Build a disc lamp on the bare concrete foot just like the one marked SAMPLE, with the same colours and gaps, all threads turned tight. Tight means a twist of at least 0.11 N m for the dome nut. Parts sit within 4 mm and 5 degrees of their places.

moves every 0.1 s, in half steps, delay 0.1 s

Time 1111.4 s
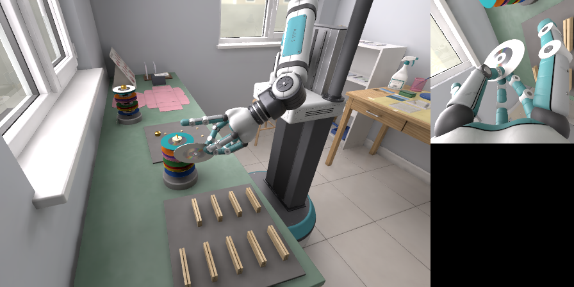C533 R494587375422562497529534411000t500494645i589471645m506506647r494506648l402468641e567487456

R489496531529482513500
R491496531530482515500
R491496531530482515500
R489498529530484515500
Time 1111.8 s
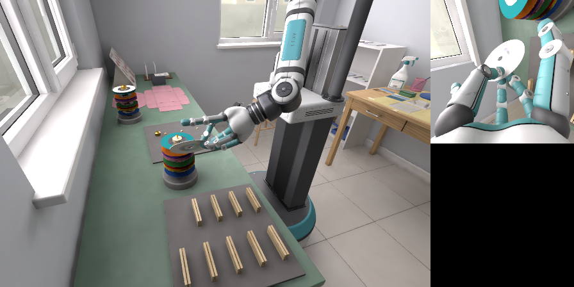C533 R491586381416554498537555425000t500494645i589471645m506506647r494506648l402468641e567486458

R489500531531484513500
R489500531531484513500
R489502531531486515500
R489506531533488515500
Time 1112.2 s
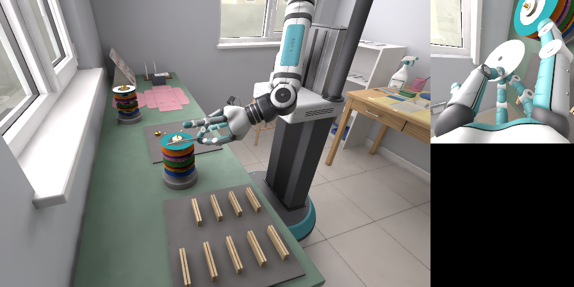C533 R488586387411546498539574445000t500494645i589471645m506506647r494506648l402468641e567486458

R489508529533488513500
R489508531531488513500
R491510531531488513500
R491512529531488513500
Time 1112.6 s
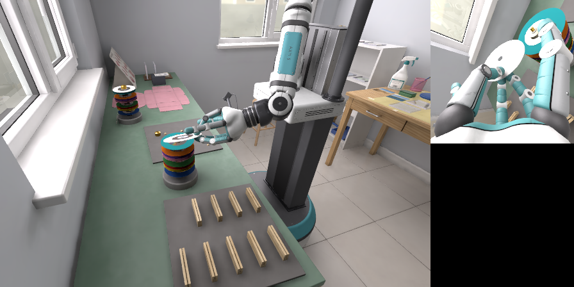C533 R486588394407537500535588469000t500494645i589471645m506506647r494506648l402468641e565487457

R490512525529490511500
R492510523523494510500
R494506519519496508500
R497504514515496507500
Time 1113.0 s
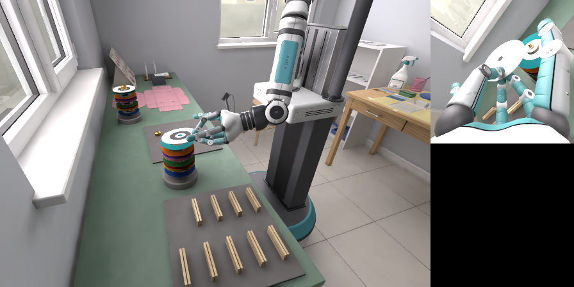C533 R483590399404529500529595491000t500494645i589471645m506506647r494506648l402468641e564489455

R497502512510498505500
hold
R500500504502500500500
hold
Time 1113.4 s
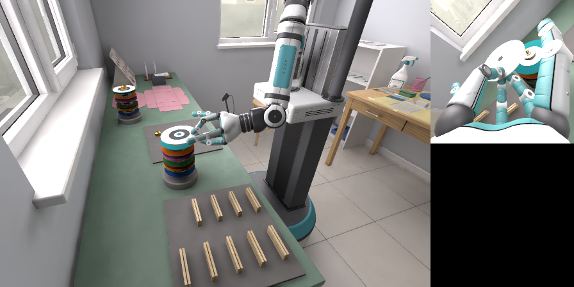C533 R482591401403526501526597499000t500494645i589471645m506506647r494506648l402468641e563490453

hold
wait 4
R493502533500498498500
R483510562500496496500
R479516576497496494500
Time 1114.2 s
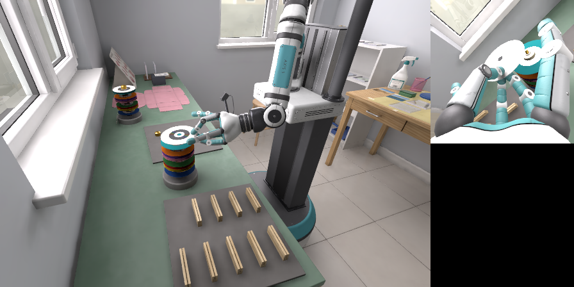C533 R482592403404526500526596500000t500494645i589471645m506506647r494506648l402468641e562489455

R482522570497496494500
R488528547500498496500
R496532520
R501532506
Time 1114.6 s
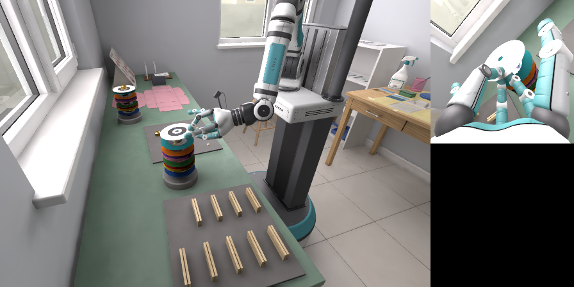C533 R478597416405530497530595500000t500494645i589471645m506506647r494506648l402468641e559487459

R500528504r510489490
R500514504
hold
hold
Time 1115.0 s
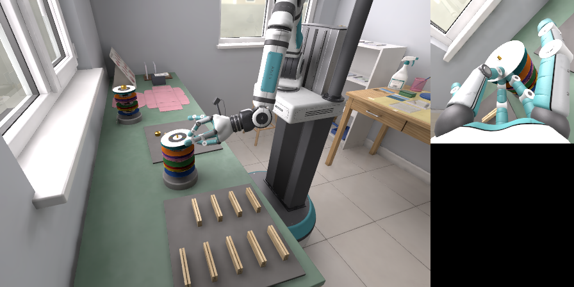C533 R478603417405530498530595500000t500494645i589471645m506506647r494506647l402468641e557490456

R502498502
Rt500495500i505498497m500504500r499504500l497499498
Ri507498496r500504500
Rt500495500i508498496m500504500r500504500
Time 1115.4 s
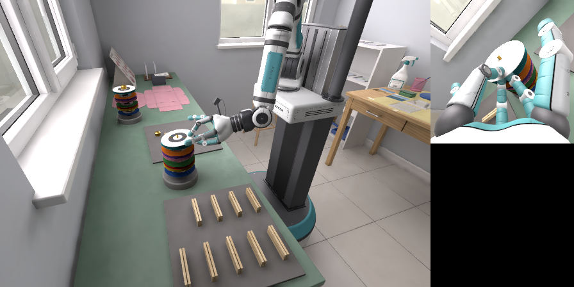C533 R478603417405530498530595500001t500493645i590470644m506507647r494507647l402468641e557490455

Rt500494500i507498496m499501499r501501499l497499498
Rt500494500i507498496m499499499r501499499l497499498
Rt500494500i505498496
Rt500494500i504499497l497499498
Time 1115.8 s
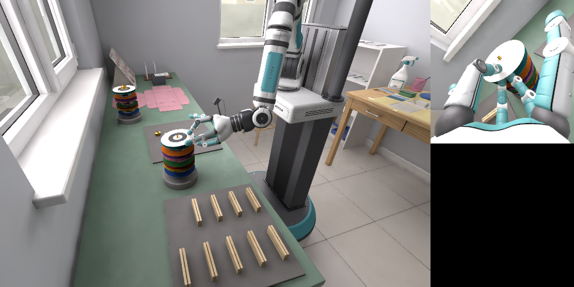C533 R478603417405530498530595500009t500486645i599468639m507509647r493509647l398467639e557490455

Rt500494501i504499497
Rt500492501i505498496l497499498
Rt500492502i505498496l497499498
Rt500494501i504499496l497499498
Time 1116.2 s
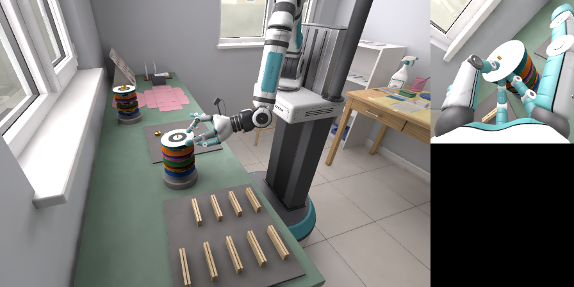C533 R478603417405530498530595500014t500478646i605466635m507509647r493509647l395466636e557490455

Ri504499496l497499498
Ri504499496l497499498
R504498502l495499496
R518498502l495499496
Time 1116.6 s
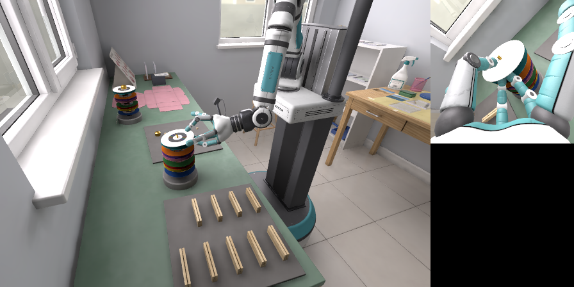C533 R478603417405530498530595500018t500472647i610464631m507509647r493509647l392465634e557490455

R536494503l495499496
R551472507498500496500l496498495
R549452514493502493500l496498495
R509454529486506483500l498499497
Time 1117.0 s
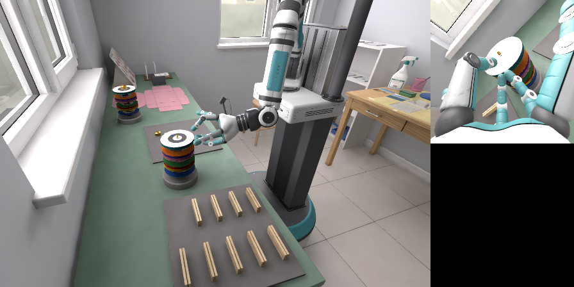C533 R485601417405531497531595500018t500472647i610464630m507509647r493509647l387464629e561488457

R459472540482508476500l502501501
R432482548479510470500
R428486551479512470500
R432486552479512470500
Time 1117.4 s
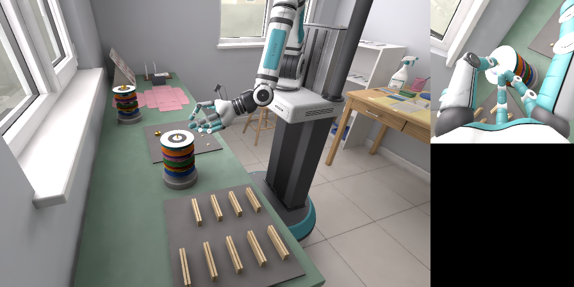C533 R480594424411546498546588486018t500472647i610464630m507509647r493509647l389464630e563479473

R435488554481514470500
R435490558481516470500
R437494558481516472500
R441506560483516471500
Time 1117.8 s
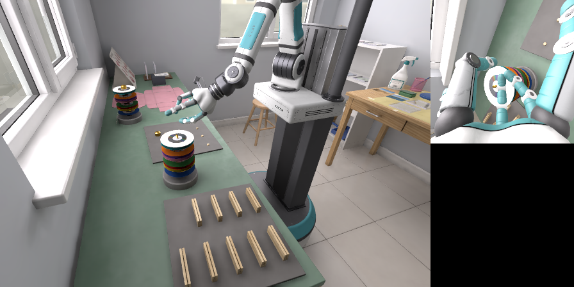C533 R465593436423564498561572469018t500472647i610464630m507509647r493509647l390464630e561475484

R443518561485516471500
R447530559488516473500
R453540556488516477500
R457544556490518477500
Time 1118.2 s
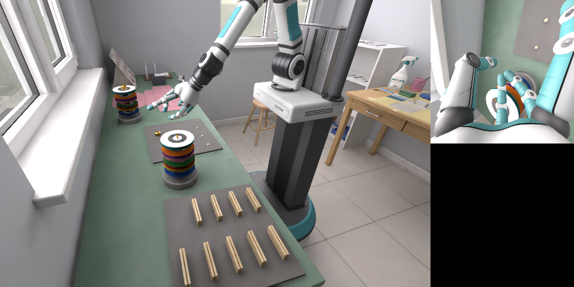C533 R453597448438579498570554453018t500472647i610464630m507509647r493509647l390464630e554477488

R459544558490518477500
R459546558490516477500
R458550564492518477500
R456554568492520475500
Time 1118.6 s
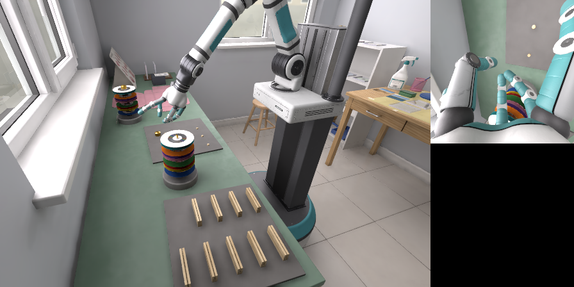C533 R444607460452588498571538441018t500472647i610464630m507509647r493509647l390464630e542481489

R454556574492522473500
R453558579493522470500
R455560580495522470500
R459558582495522472500
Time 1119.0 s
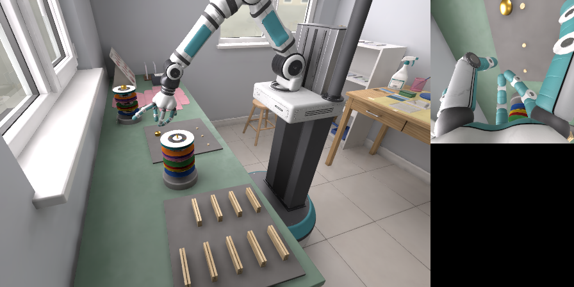C533 R435620475471596499567520428018t500472647i610464630m507509647r493509647l390464630e526491493

R463554578496522476500
R468548571498520478500
R475538558500516482500
R480530548501514486500
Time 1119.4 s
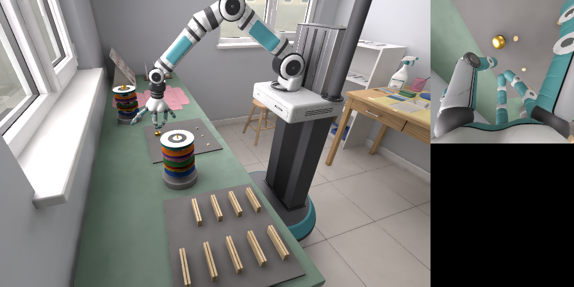C533 R427633492490600499557505418018t500472647i610464630m507509647r493509647l390464630e512505499

R485522535501510490500
R490516525499506492500
R497508512500504496500
hold
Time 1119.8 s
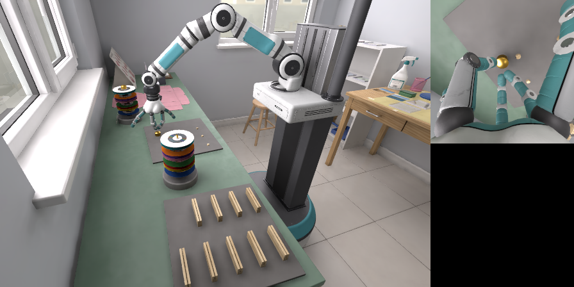C533 R423638500499600500551500414018t500472647i610464630m507509647r493509647l390464630e506514503

hold
R500496500
hold
Rt500499500m500501500r500501500l499499499
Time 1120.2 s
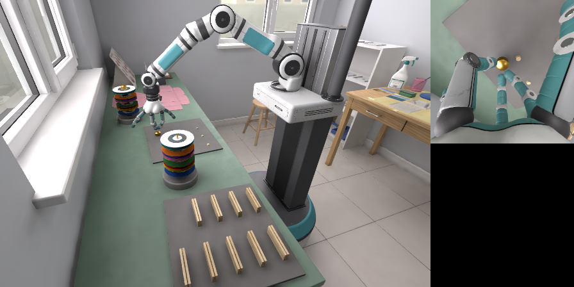C533 R423638500500600500550500413018t500472647i610464630m507509647r493509647l390464630e505515503

Rt500488504i497501503m508512505r492512505l503501503
Rt500471505i488504509m521530508r479530508l512504509
Rt500451502i480506514m537551503r463551503l520507514
Rt500459499i479507513m535549497r465549497l521507513
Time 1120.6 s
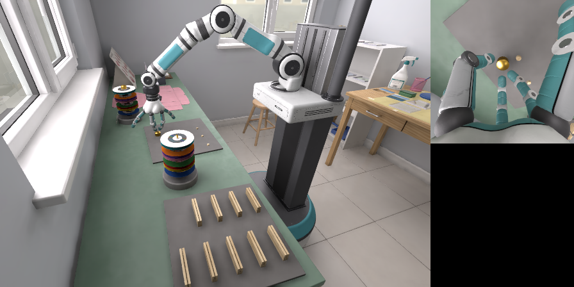C533 R423638500500600500550500413045t500458651i607465633m515520652r485520652l393465633e505515503

Rt500471496
Rt500485496m514519493r486519493
hold
Rt500495498
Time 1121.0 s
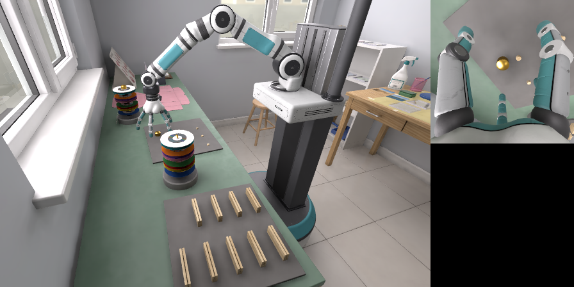C533 R423638500500600500550500413153t500414648i587472646m549568649r451568649l413472646e505515503

Rt500503499i498501500m500500499r500501499l502500500
Rt500518505i485505505m491488505r509488505l515505505
Rt500524507m491488505r509488505
Rt500524505i485505504m491488504r509487504l515505504
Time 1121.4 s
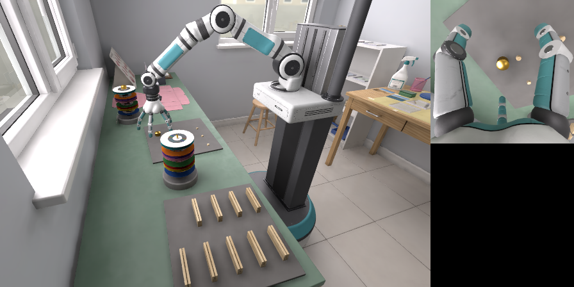C533 R423638500500600500550500413154t500417648i582474647m550569648r449570648l418473647e505515503

Rt500517502i485505503m491487503r509487503l515505503
Rt500510500i485505502m491487502r509487502l515505502
Rt500508499i485505501m491487501r509487501l515505501
Rt500508498i485505500m492490500r508490500l515505500
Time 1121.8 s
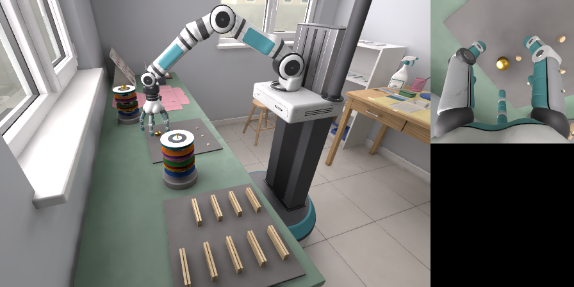C533 R423638500500600500550500413110t500442653i563480652m539553653r461553653l437480652e505515503

Rt500508499i487504500m494492500r506492500l513504500
Rt500510497i490503499m495494499r505494499l510503499
Rt500510497i493502499m496495499r504495499l507502499
Rt500509496i495501498m497496498r503496498l505501498
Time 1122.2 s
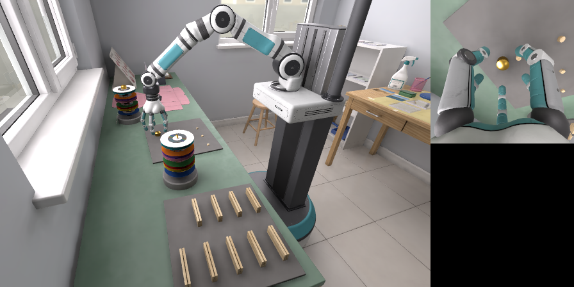C533 R423638500500600500550500413084t500453651i547485652m530542653r470542653l453485652e505515503

Rt500507496i496501498m497496498r503496498l504501498
R502504500t500510498i483506496m487482495r513481495l518506496
R502522500i484505496r512483495l516505496
R502536500i487504497l513504497
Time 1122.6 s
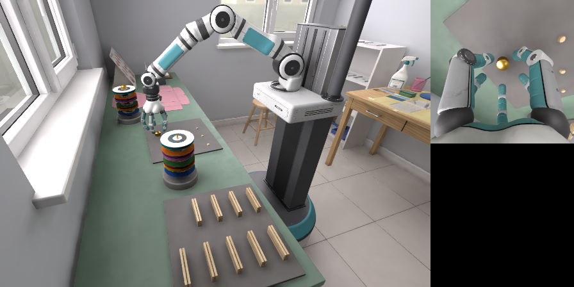C533 R423639500500600500550500413063t500464647i538488650m524533650r476534650l462487650e505515503

R502538500t500505500i492503498m494492498r506492498l509503498
R504530500t500506500i494502500m496494499
R504516500t500506500i495502500m496495500r503496500l505502500
Rt500506500i495501500m497495500r503496500l504502500
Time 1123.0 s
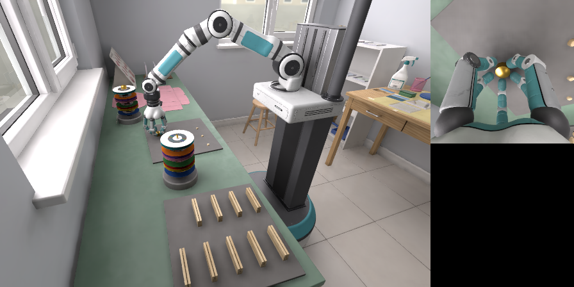C533 R423646500500600500550500413034t500472647i524492647m514519647r486519647l477492646e503519503

Rt500506500i494502500m497495500r503496500l504502500
Rt500506500i495502500m499499499r503496500l501500500
Rt500504498i494502497m495494496r504495497l506502497
Rt500509494i487504492m490487491r508488492l514504492
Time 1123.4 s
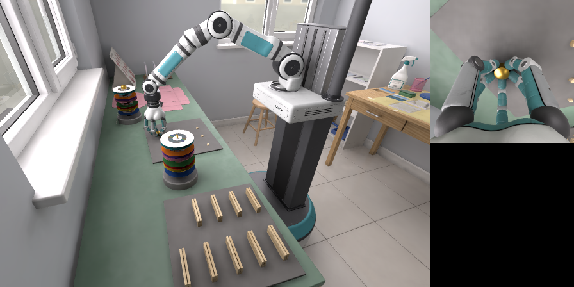C533 R423647500500600500550500413026t500478648i520494648m512516648r488516648l479493647e503519503

Rt500514491i480506486m487481486r513483486l521507487
Rt500515492i480506487m487481487r512483487
Rm488482488
R502488502r511485489l519507489
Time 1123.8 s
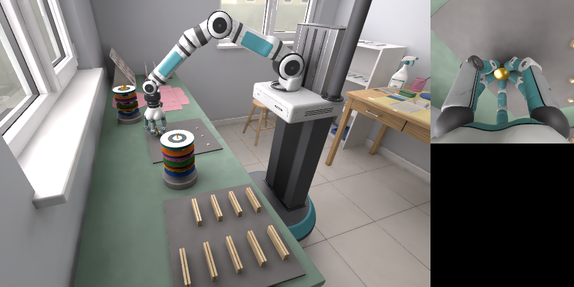C533 R423647500500600500550500413022t500479646i519494646m510515646r490514646l481493646e503520503

R502458500500498500500
R507430491500496500500
R517416470500490500500
R528416449500484500500
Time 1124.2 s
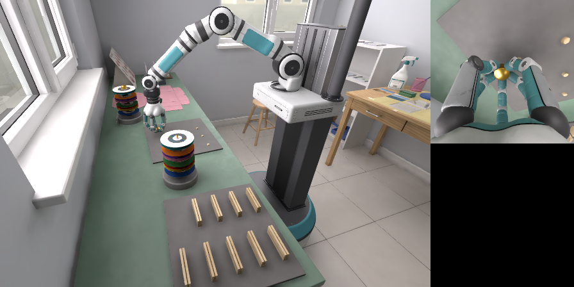C533 R424640499500600500551500414022t500479646i519494646m510515646r490514646l481493646e506514503

R536426429500478500500
R543438420500476500500
R547444415500474498500
R547446415500474498500m489482488l518508489
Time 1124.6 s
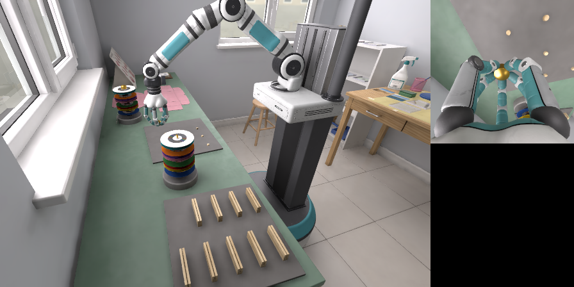C533 R431624485499600500563500422022t500479646i519494646m510515646r490514646l481493646e515502496

R545446416500472500500
R545444418500472500500
R545444418500474498500
R545444418500474498500
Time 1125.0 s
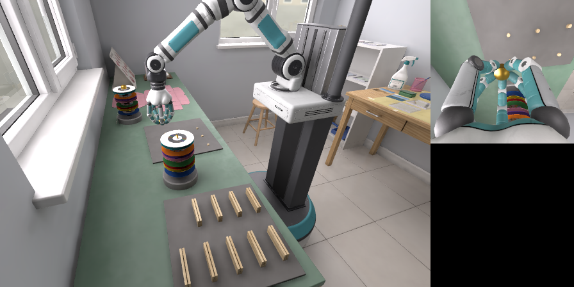C533 R441613467499600500578501437022t500479646i519494646m510515646r490514646l481494646e524494489

R547446417498474500500
R545444416498474500500
R545446416500472498500
R545450416500472498500i480506488m490481488r510484489
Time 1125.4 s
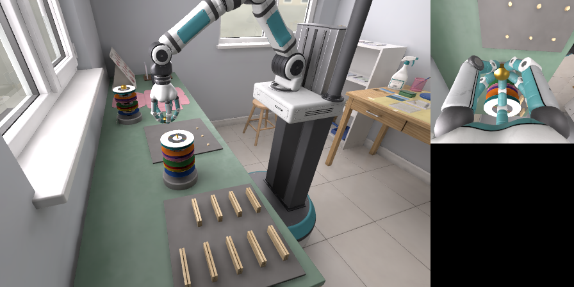C533 R450601448499600500588501453022t500479646i519494646m510515646r490514646l481494646e533488484

R546458413498472500500
R549470415498472500500
R545486420500474500500
R538496430500478498500
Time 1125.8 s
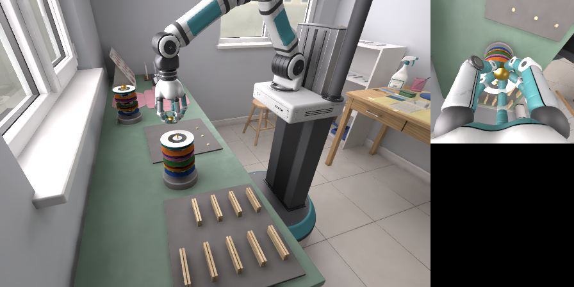C533 R460592429499600500596501473022t500479646i519494646m511515646r490514646l481494646e539486479

R529502443500482498500
R524504458498486500500
R519504470498490500500
R513502483498494500500
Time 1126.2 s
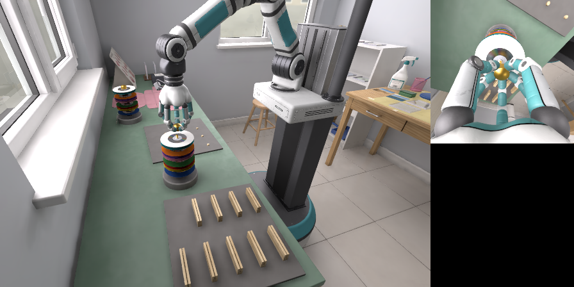C533 R467593416500600501599500487022t500479646i519494646m511515646r490514646l481494646e540488473

R505500493
hold
hold
hold
hold
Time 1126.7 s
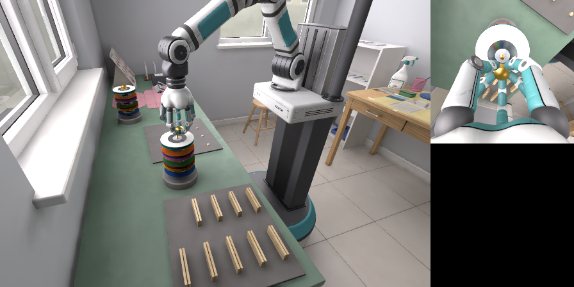C533 R468593413500600500599500489022t500479646i519494646m511515646r490514646l481494646e541488472

hold
R489508513
R480518522
R484520520
R495518510
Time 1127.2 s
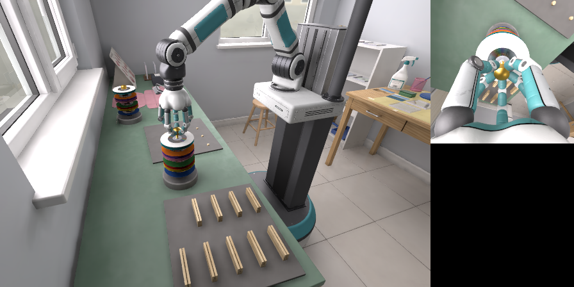C533 R465596416500600500599500489022t500479646i519494646m511515646r490514646l481494646e539489472

R500516504
R502514502
hold
R500500504
